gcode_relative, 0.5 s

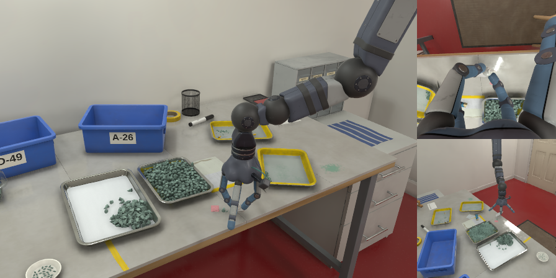R 181 296 806, 0 1 -100, 74 67 1, 13, tips 0 -13 147, 110 0 133, 0 16 147, -107 0 135. Base. Camera -489 855 1427, 74 -50 -44, -55 -83 2

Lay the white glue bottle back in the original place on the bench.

G91 G1 X17.5 Y-17.7 Z12.8 A-0.3 B0.2 C-0.9 S0.0
M100 (index) -1.6 0.0 0.0
M100 (ring) -1.2 0.0 -0.5
